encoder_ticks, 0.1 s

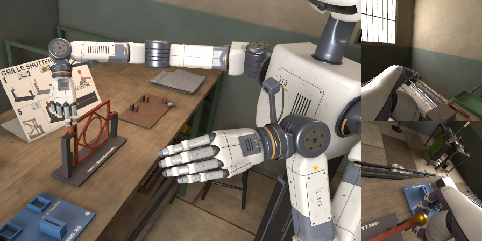R joints 78 42 -68 34 111 -91 -91, 640 -410 237, -1 0 -100, 16 99 0, 21, tips 15 29 124, 24 65 125, 6 65 125, -10 40 64, -21 39 57. L joints 38 20 -13 135 19 -86 65, 553 129 470, 57 -58 -58, -82 -38 -42, 96, tips 15 12 123, 21 -106 124, 4 -106 125, -13 -107 122, -28 -104 102. Torso joints 845. Camera 818 504 811, -48 -72 -51, -87 48 14
2934,2531,1272,2434,3307,1009,1018,21,15,29,124,24,65,125,6,65,125,-10,40,64,-21,39,57,2478,2272,1897,3585,2259,1064,2788,96,15,12,123,21,-106,124,4,-106,125,-13,-107,122,-28,-104,102,845

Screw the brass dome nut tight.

2896,2656,1249,2668,3314,1212,1307,6,15,37,123,23,60,124,6,60,123,-10,40,61,-20,40,55,2480,2271,1895,3585,2258,1063,2789,96,15,12,123,21,-106,124,4,-106,125,-13,-107,122,-28,-104,102,844
